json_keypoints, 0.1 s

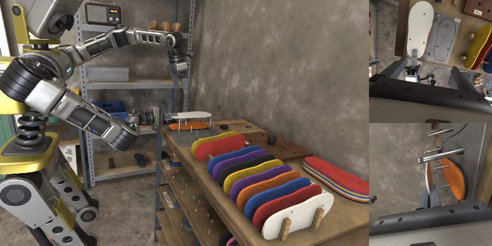R 550 135 89, 99 16 0, 1 -1 -100, 3. L 550 69 241, 21 1 -98, 7 -100 0, 110. Base. Camera 250 -863 439, 31 88 -35, 95 -31 7
{"right": {"points": [431.3, 115.1, 88.5, 549.6, 134.9, 100.6, 549.8, 134.6, 77.3]}, "left": {"points": [525.5, 66.9, 358.1, 554.7, 3.9, 240.7, 545.7, 133.6, 240.7]}, "base": [0.0, 0.0, 0.000]}

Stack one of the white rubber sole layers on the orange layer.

{"right": {"points": [431.1, 114.9, 82.7, 549.4, 134.8, 93.2, 549.5, 134.8, 73.1]}, "left": {"points": [525.4, 67.1, 358.1, 554.6, 4.0, 240.7, 545.7, 133.7, 240.7]}, "base": [-0.1, 0.0, 0.000]}
